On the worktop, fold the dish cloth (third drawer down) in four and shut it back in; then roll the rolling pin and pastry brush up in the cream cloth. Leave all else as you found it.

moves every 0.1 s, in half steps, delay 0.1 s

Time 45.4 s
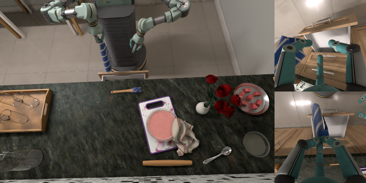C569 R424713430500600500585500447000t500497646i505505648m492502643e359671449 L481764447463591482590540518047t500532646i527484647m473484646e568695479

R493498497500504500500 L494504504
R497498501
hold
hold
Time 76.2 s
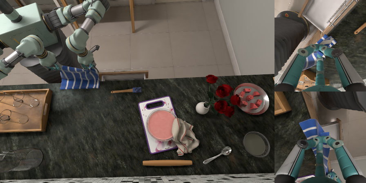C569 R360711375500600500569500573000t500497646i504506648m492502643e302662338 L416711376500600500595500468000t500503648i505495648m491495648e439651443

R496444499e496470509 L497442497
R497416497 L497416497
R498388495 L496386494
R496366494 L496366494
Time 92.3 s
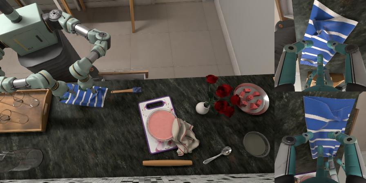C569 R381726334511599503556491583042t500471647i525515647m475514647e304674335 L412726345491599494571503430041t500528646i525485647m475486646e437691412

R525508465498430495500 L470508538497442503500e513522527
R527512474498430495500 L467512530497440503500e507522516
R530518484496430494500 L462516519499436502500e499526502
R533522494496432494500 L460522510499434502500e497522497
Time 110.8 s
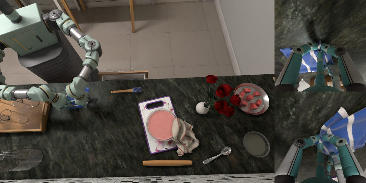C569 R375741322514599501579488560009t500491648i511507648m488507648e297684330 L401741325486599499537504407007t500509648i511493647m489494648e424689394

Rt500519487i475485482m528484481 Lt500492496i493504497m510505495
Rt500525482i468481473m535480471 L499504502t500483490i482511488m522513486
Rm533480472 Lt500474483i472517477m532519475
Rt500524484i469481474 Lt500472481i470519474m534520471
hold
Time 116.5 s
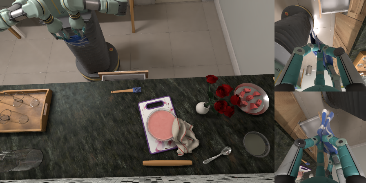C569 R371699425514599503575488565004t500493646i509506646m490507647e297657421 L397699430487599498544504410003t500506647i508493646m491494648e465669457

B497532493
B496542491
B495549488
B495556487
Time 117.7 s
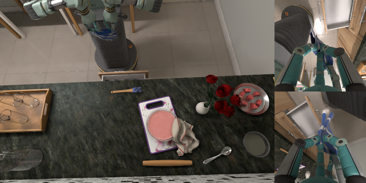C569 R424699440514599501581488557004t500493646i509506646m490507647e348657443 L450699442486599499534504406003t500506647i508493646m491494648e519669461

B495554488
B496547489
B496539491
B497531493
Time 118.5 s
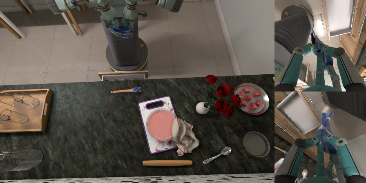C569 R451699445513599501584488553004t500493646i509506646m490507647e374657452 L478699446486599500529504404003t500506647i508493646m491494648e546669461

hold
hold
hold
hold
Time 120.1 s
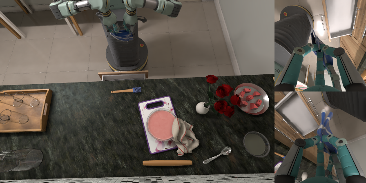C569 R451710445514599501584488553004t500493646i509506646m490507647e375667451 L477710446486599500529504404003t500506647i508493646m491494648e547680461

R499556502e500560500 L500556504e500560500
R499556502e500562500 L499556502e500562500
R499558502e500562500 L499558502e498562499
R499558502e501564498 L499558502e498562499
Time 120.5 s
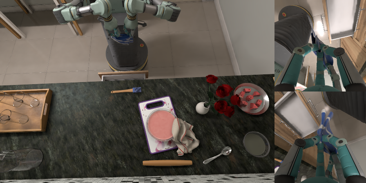C569 R451721445514599501584488553004t500493646i509506646m490507647e375679451 L477721446486599500529504404003t500506647i508493646m491494648e547692461

R499554502e500560500 L499556502e500560500
R499546504e502554501 L499546502e497552501
R499530504e501540503 L499530502e497538501
Lt500474482
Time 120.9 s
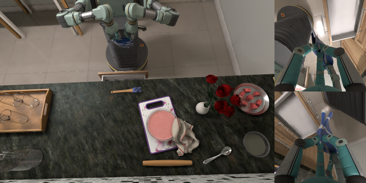C569 R451729445514599501584488553004t500493646i509506646m490507647e375686452 L477729446486599500529504404003t500506647i508493646m491494648e547699461

R499504502
L499500504
hold
hold
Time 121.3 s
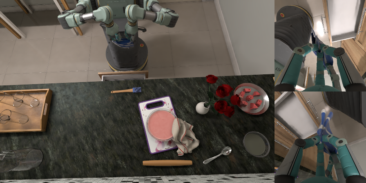C569 R451731445514599501584488553004t500493646i509506646m490507647e375688452 L477731446486599500529504404003t500506647i508493646m491494648e547701461

hold
R495510502 L497510501
R491526501 L493526502
R484556498 L486556499
R478586496 L478586496
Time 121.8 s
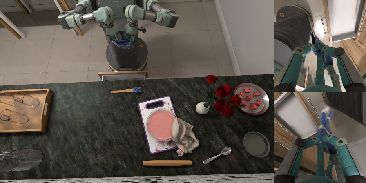C569 R450732445514599501584488553004t500493646i509506646m490507647e374689452 L477732446486599499529504404003t500506647i508493646m491494648e547702461

R470618495 L471618493
R466640493 L464640492500502500500
R462654493 L460654493
R460660493 L460660493
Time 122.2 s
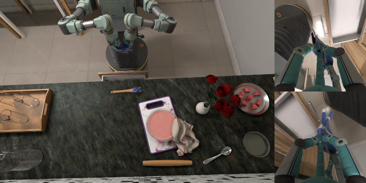C569 R447748444514599501584488553004t500493646i509506646m490507647e370700449 L473748445486599500529504404003t500506647i508493646m491494648e545713458

R460662493 L461660491
R464660488 L462660487
R469654479 L468654479e474608500
R477646467 L475646466e476602506
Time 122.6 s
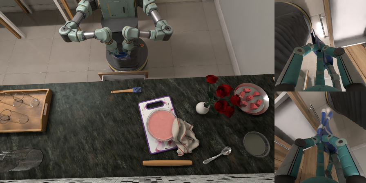C569 R441773442514599501584488553004t500493646i509506646m490507647e363717449 L466773443486599500529504404003t500506647i508493646m491494648e542730456

R485638451498502499500 L485636451
R490628438 L494628439498502499500
R496620429 L498620428496502500500
R499612422496500500500 L502614423
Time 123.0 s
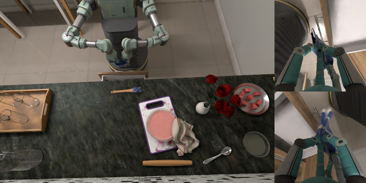C569 R438796435514599501584487552004t500493646i509506646m490507647e361731449 L463795436486599500528504404003t500506647i508493646m491494648e538744457

R501604421491500501500 L503604422491500501500
R502598419487500501500 L504598420489500500500
R502590419485500500500 L502590419485500500500
R500586418483500500500 L503586417483500500500
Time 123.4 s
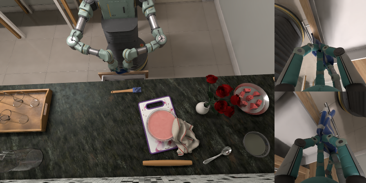C569 R438813423514599498584489553004t500493646i509506646m490507647e365741449 L463813424486599497528501404003t500506647i508493646m491494648e534753458

R500582418483500500500 L503582417483500500500
R501580416483500500500 L503580417483500500500
R502574415483500500500 L503574415483500500500
R502568415483500500500 L503568415481500499500
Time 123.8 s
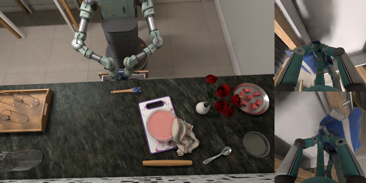C569 R438826409514599490584493553004t500493646i509506646m490507647e371749450 L464826410486598490528494404003t500506647i508493646m491494648e528759458

R502564415483500500500 L502562413481500499500
R502560415483500500500 L502558415483500500500
R502558419485502500500 L502558419485498500500
R502554425486502499500 L504554426487498499500
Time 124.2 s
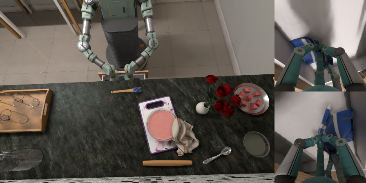C569 R438837395514597482584498554004t500493646i509506646m490507647e380756450 L464837396486597481527485405003t500506647i508493646m491494648e518764458

R501550442489500500500 L501550442489500500500
R499544459492500499500 L502544458492500499500
R499532476 L501532475494500500500
R500522489t500523484i470482475m532481473 L501522487i472519476
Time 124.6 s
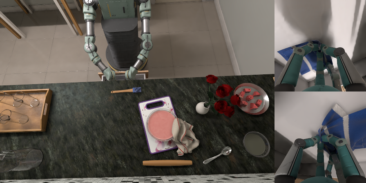C569 R439846385515596476584500554004t500493646i509506646m490507647e392762452 L464846385486596476528480406003t500506647i508493646m491494648e506767458

R500510496t500513490i479487484m523486482 Lt500485489i481513485m523514482
Rt500494498i499499496m502498495 Lt500506497i500502496m502502494
Rt500480500i514508500m487507499 Lt500520500i515494501m486493499
Rt500479501i517511501m484510500 L502498505t500522500i518491501m483490500
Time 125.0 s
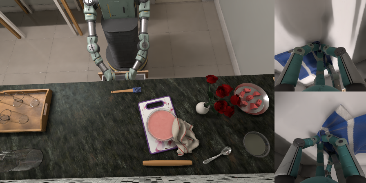C569 R439849383515596475584501554005t500491645i510505645m490505646e396764452 L464849383487596474528479406004t500509646i508494645m490495646e500767458

Rt500483502i517510503m483510502 Lt500518501i517491503m483490502
Rt500494501i510506502m492504501 Lt500506500i513493502m493495501
Ri508504502m498501501 Li511493502m498499500
Rt500501500i507504502m501499500 L502498505i510494502
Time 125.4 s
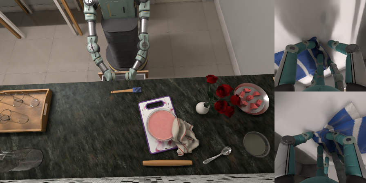C569 R439849382515596475584501554041t500470647i522513645m474515647e396764452 L464849383487596474528478406040t500530646i521488645m474485646e501767458

R500494506i507503502 L502494507i510494503m501501500
R498484510502500501500i507503502 L503484510502500501500
R497466514504500501500i507503502 L503468514504500500500i509494504
R494446519506500500500i506502502 L505448519506500500500
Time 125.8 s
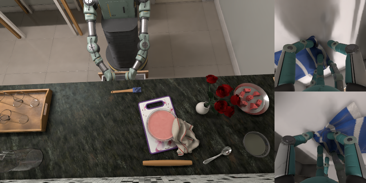C569 R439848383515596475584501554042t500471646i525515646m475514647e395763452 L464848383487596474528479406042t500529646i525486645m475486646e502767458

R493424528508500501500i501500500 L508426529509500499500i504497502
R490410541511500500500i497498499 L510408540513500501500i496503499
R486402557514500501500i496498499 L514400557515500500500i493504498
R482400568517500500500i496498499 L516400569517500500500
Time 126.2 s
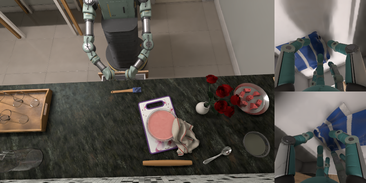C569 R438839386514597479584499554045t500471646i529516647m475514647e387757450 L465839387487597478528482406047t500529646i532482648m475486646e511764457

R480408572519500501500 L518408574517500500500i496502499
R479418569517500500500 L518418569517500500500
R484438556515500500500 L514438557514500501500
R489456539 L510456540511500500500
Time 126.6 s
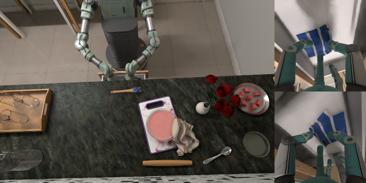C569 R435825396514598487584495553042t500471646i525514646m475514647e375748449 L467825397487598486528490404042t500529646i525485647m475486646e524756456

R493474523 L506474524
hold
hold
L501496503502500501500
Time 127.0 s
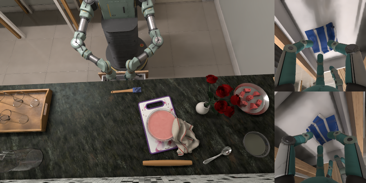C569 R433820401514599491584493553042t500471646i525514646m475514647e371745449 L469820402487599490528494404042t500529646i525485647m475486646e528753456

hold
hold
hold
hold
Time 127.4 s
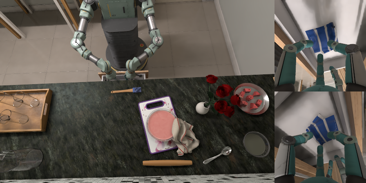C569 R433820401514599491584492553042t500471646i525514646m475514647e371745449 L469820402486599491528495404042t500529646i525485647m475486646e528753456

R502498501
R504498501 L502498501
hold
hold
hold
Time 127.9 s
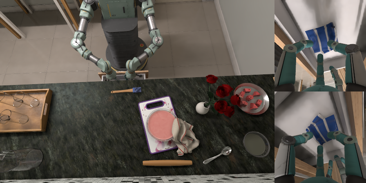C569 R434820401514599492584492553042t500471646i525514646m475514647e371745449 L469820402486599491528495404042t500529646i525485647m475486646e528753456

hold
R502504494499498502500t500502499i498499499m503499499 L500504496498498499500t500499499i498502499m502501499
R505516487497498501500t500508498i490494497m511494496 L498516488496498499500t500492497i489506496m511506496e483520504
R514536471495494502500t500502500i498499500m503499499 L494536476494494500500t500499500i498502500m502501500
R520558456490492503500t500508497i490494496m511494496 L493558463492492499500t500492498i490506496m510506496
R525578441488488504500t500498501i503502502m497502502 L491578451487488499500t500501502i503498502m496498502
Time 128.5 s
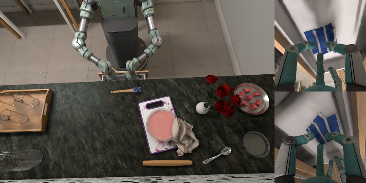C569 R435823399514599491584494554030t500476645i520511645m481511645e376747448 L469823400487599489529494405031t500525645i519489645m481489645e525757456

R526590435487488506500t500504499i495497499m504497499 L492592445487486499500t500498500i496502499m504502499
R524594441490490504500t500496502i505503503m494503503 L493594452488488497500t500503502i506497503m494497503
R519590452492492503500 L494592461493490497500
R513578468495494502500 L496578477496494499500
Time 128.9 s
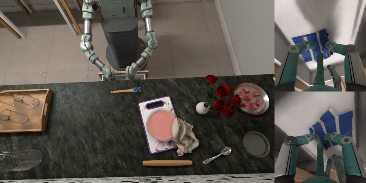C569 R438835390512598486581498559026t500478645i518510645m483510645e387754448 L467835392488598484535489407028t500524646i518490645m482490645e517762457

R506564485499496502500 L498564488500496500500
R501546496 L501546498
R499530502 L502530501
L501514503500500500500
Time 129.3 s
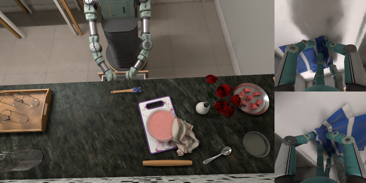C569 R440847385512598486579499562035t500474646i522513647m478512647e403761451 L467847389489598483538488408035t500525647i522488647m478488647e506767458

R498504506
hold
Li500499500
hold
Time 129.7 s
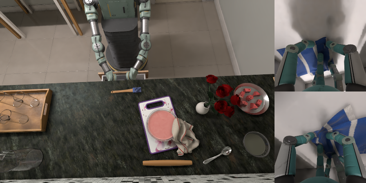C569 R440849385512598486579499562035t500474646i522512647m478512647e407762452 L467849389489598483538488408035t500525647i522488647m478488647e504767458

Ri501501500
R500498506
Ri502501500 L499500502
R500500504 Li501499501
Ri502501501
Rt500503500i499499501m504498500 Lt500496500i498501501m504502500
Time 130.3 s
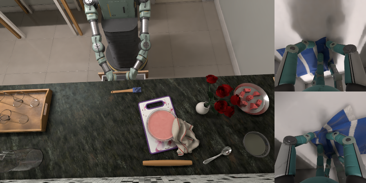C569 R440849385512598486579499561035t500474646i522512646m478512647e407762452 L467849389489598483538488408034t500525647i521488646m478488647e503767458

Rt500504500i498499501 Lt500495500i497502501m505502500
Rt500504500i497498501m505497500 L501502503t500495500i496502501m505502500
R498500506t500504500i497498501m505497500 Lt500495500i496502500m505503500
Rt500504500i497498501m505497500 L500500504t500495500i496502500m505503500
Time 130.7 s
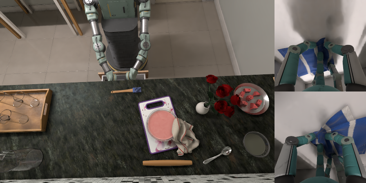C569 R440849385512598486579499561027t500478646i519511646m482510647e409762453 L467849388489598483538488408025t500520647i517490646m482489647e503767458

Rt500504501i497498501m505497500 Lt500495500i496502501m505503500
R499500504t500504501i497498501m505497500 L500500504t500494500i497502501m505503500
Rt500505500i497498501m505497500 L501500503t500494500i496502501m505503500
Rt500506499i497498500m506497499 L501502503t500494500i496503500m506503500
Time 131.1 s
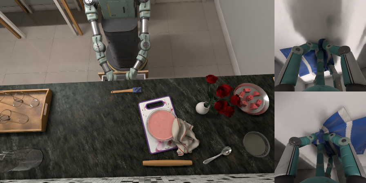C569 R440850385512598486579499561016t500483647i514508646m487507647e409762453 L467849389489598483538488408013t500514647i512493647m487492647e503767458

Rt500506499i497498500m506497499 Lt500494500i495503500m506504499
Rt500505500i497498501m507496499 Lt500494500i495503500m507504499
R498500506t500505500i497498501 L503500503t500493499i494503499m503502498
Rt500506500i497498501m507496499 Lt500492499i498500499
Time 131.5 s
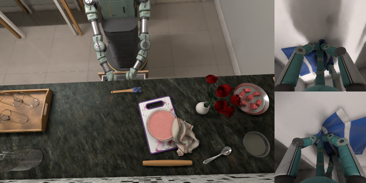C569 R440850385512598486579499561008t500488647i511507647m490506649e410762453 L467849388489598483538488408006t500510648i510495648m489494649e502767458

Rt500507499i500499500m503498498 Lt500492496i492504496m510505495
Rt500504498i499499499m506497497 Lt500483490i480511487m523513486
Rt500512493i486492492m518489489 Lt500476483i470518476m532518476
R497500507t500520487i475485483m529483479 Lt500473481i467520472m534520472
Rt500526482i468481474m536479469
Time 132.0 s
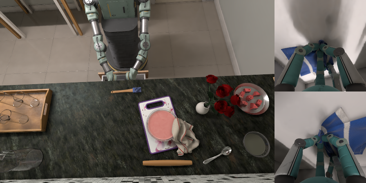C569 R440850385512598486579499561004t500492647i510506646m491505649e411762453 L467849388489598483538488408002t500507648i509494647m491495647e502767458

L503502503
R496498505 Lm533519472
hold
hold
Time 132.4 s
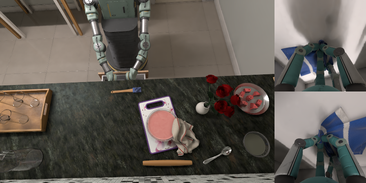C569 R441850385512598486579499561003t500492647i509506646m491505649e409762453 L467849388489598483538488408002t500507647i509494647m491495647e502767458

hold
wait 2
R496490509 L503494508
R496480516502500501500 L503484514503500499500
R496460526 L502464522
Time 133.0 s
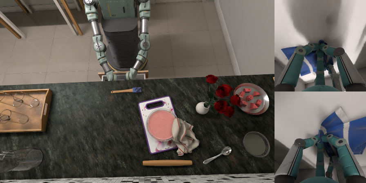C569 R441850385512598486579499561003t500492647i509506646m491505649e409762453 L467849388489598483538488408002t500507647i509494647m491495647e503767458

R497438535504500500500 L500440532504500500500
R498412549507502498500 L500414543506500500500
R499394556510502497500 L502396550508502501500
R504382562510506497500 L503384553510506502500
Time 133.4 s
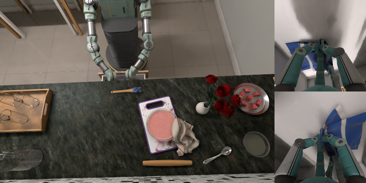C569 R440842389512598488579498561003t500492647i509506646m491505649e395758450 L466843392489598485538490408002t500507647i509494647m492495647e512765458

R505376562512508498500 L505378552510508502500
R510368562512512498500 L511370549510512502500
R512364561512514498500 L514364546511514500500
R517360560511516500500 L516362545511516500500
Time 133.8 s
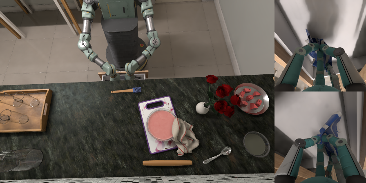C569 R441824398513599492581494558003t500492647i509506646m491505649e382747447 L467825400488599489534494406002t500507647i509494647m492495647e524757456

R517360560509516499500 L516362545511518500500
R521362562509516499500 L518364546511518500500
R524368563510516497500 L524366548511518500500
R538378567509518499500 L536376551509518499500
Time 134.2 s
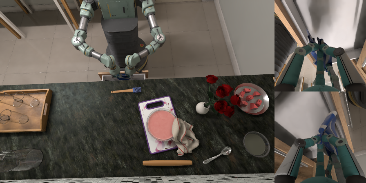C569 R444803407513599496586491550003t500492647i509506646m491505648e376735445 L470804407487599496526499403002t500507647i509494647m492495647e532744454

R551388572507518498500 L549386556506518500500
R568400579504518500500 L564400560504518500500
R582410582502518501500 L577408565504518501500e579452534
R589416585502518501500 L585414568502520501500
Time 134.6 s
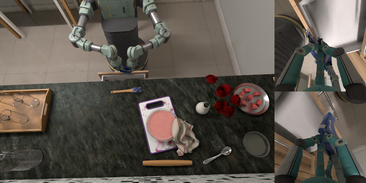C569 R451785418514599498590488541003t500492647i509506646m492505648e377725445 L476786415487599500517503401002t500507647i509494647m492495647e541732456

R593418586500520500500 L589416570502520501500
R595418587500520500500 L589418570503520499500
R594420589500520500500 L589418570503520499500
R593420586500518500500 L588418571501520498500
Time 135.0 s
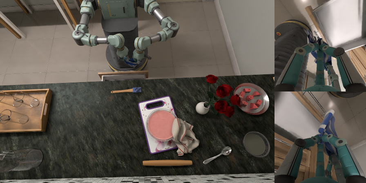C569 R465773431513599497594489532003t500492647i509506646m492506648e388718443 L490773425487599502506503400002t500507647i508494647m492495647e555725463

R591422586501518498500 L587420569500518500500
R584426581501516498500 L580426564500518500500
R574434573501516498500 L570434556502516501500
R556450554500512500500 L553448545503512499500
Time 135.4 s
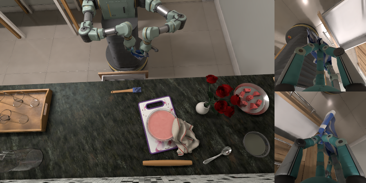C569 R479761444513599495597489522003t500492647i509505646m492506648e402710444 L504761436487599503496503400002t500507647i508494647m492495647e567717473

R538464539500508500500 L535462531503508499500
R520480521 L519478518
R508488512
hold
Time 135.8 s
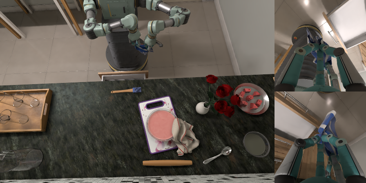C569 R487754451512599495598489517003t500492647i509505646m492506648e411706446 L511754442487599505491504401002t500507647i508494648m492495647e572713480

hold
hold
hold
hold
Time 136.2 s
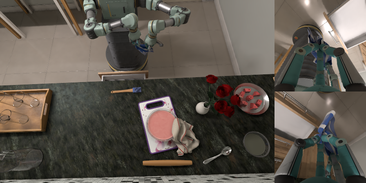C569 R488754451512599495598489517003t500492647i509505646m492506648e411705446 L511754442488599506490504401002t500507647i508494648m492495647e572712480

R497498501
R496498500500502500500
hold
hold
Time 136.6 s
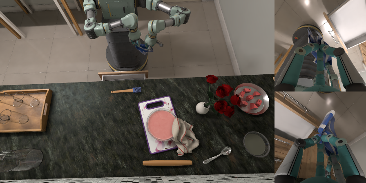C569 R488754451512599495598489517003t500492647i509505646m492506648e411705446 L511754442488599506490504401002t500507647i508494648m492495647e572712480

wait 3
R499492502 L497492503
R499480502e500488500 L497480503e499488497
R499464504e500470500 L497464503e499472497
R497446503e500454500 L497446501e499454497
